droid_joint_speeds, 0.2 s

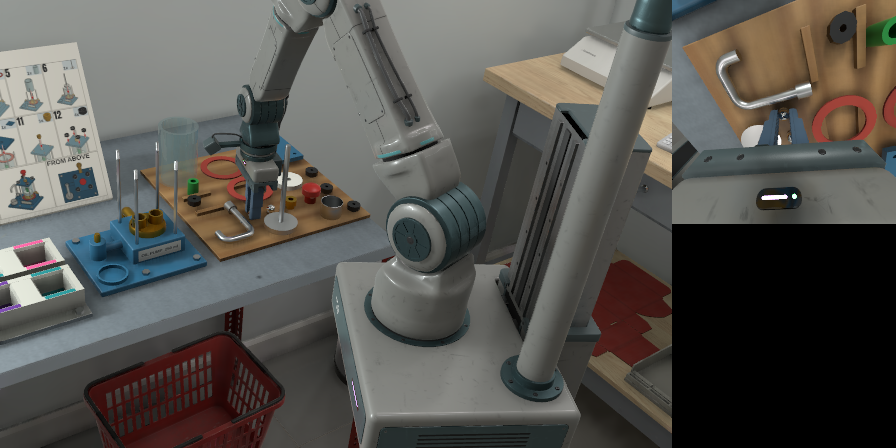R joints 49 36 -12 117 15 28 -88, 292 -379 877, 0 0 -100, 27 -96 0, 15. Torso joints 555. Base. Camera 406 967 1750, -17 -82 -55, -99 13 12

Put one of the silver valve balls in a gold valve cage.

[-0.13, -0.24, -0.11, -0.01, -0.12, 0.25, 0.12, 0.88, 0.000, 0.000, 0.000, 0.00]
